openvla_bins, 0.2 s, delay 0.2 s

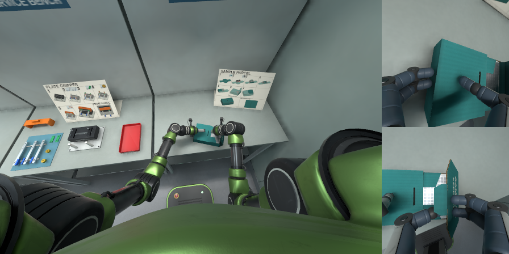R 197 41 879, 19 15 97, 98 4 -20, 2, tips 0 -2 127, 12 17 130, -12 18 128. L 52 32 960, 41 7 91, 91 -6 -41, 43, tips 0 31 129, 12 -27 130, -12 -30 131. Base. Camera 892, 0 -50 -87

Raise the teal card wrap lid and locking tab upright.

128 128 128 128 128 128 88 128 111 130 128 139 132 128 142 136 128 128 128 128 128 128 84 128 128 128 128 128 128 128 128 128 128 128 128
